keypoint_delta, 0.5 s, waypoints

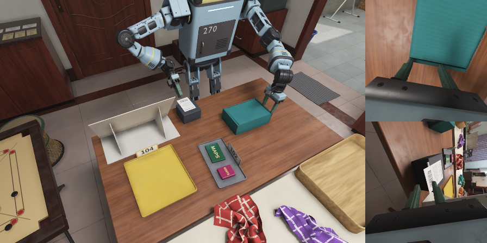R -31 826 1013, 38 55 -74, 24 -83 -50, 30. L 490 820 882, -10 99 -4, -39 0 92, 63. Base. Camera 916, -1 73 69, 100 2 0

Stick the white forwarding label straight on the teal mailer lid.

R510500476500503505501504504 L500510500498499505502500496 B500500500
